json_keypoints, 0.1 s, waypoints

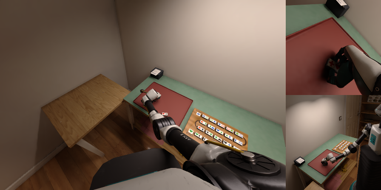R 614 -248 6, 0 0 -100, 77 -64 0, 13, tips 17 27 106, 18 66 108, 6 43 70, -10 40 62, -21 40 56. Base. Camera 69 -19 744, 64 -14 -75, -21 -98 0
{"arm": {"points": [613.9, -247.7, 126.0, 601.8, -237.1, 5.9, 627.0, -257.9, 6.0], "thumb": [17.4, 27.0, 106.2], "index": [17.8, 65.8, 107.6], "middle": [6.2, 43.3, 69.6], "ring": [-9.7, 40.0, 61.6], "little": [-21.0, 39.7, 55.9]}, "base": [0.0, 0.0, 0.000]}

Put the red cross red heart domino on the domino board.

{"arm": {"points": [615.0, -248.4, 134.9, 606.7, -241.8, 15.0, 622.2, -254.5, 14.9], "thumb": [17.4, 32.3, 103.9], "index": [18.8, 59.5, 105.2], "middle": [6.2, 43.3, 66.6], "ring": [-9.7, 40.0, 58.6], "little": [-21.0, 40.7, 53.9]}, "base": [-0.6, -0.3, -0.001]}
